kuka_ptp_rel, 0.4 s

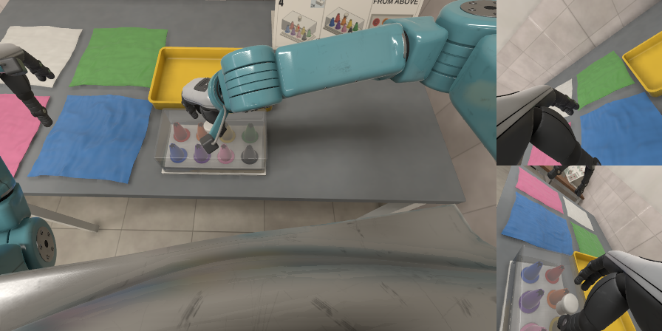R joints 80 22 -93 118 36 -71 64, 415 32 128, 6 1 -100, 78 62 5, 53, tips 15 13 124, 21 81 125, 4 81 125. L joints 29 19 6 122 14 -109 12, 481 330 183, 0 0 -100, -98 -19 0, 96, tips 15 12 123, 21 -106 124, 4 -106 125. Torso joints 334. Base. Head -9 66. Camera 118 -9 547, 40 -6 -91, -15 -99 0

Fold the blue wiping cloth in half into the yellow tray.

R: PTP_REL {A1 -0.17, A2 -1.18, A3 2.70, A4 -0.44, A5 -0.44, A6 -8.88, A7 8.39}
R: GRIP(53.6)
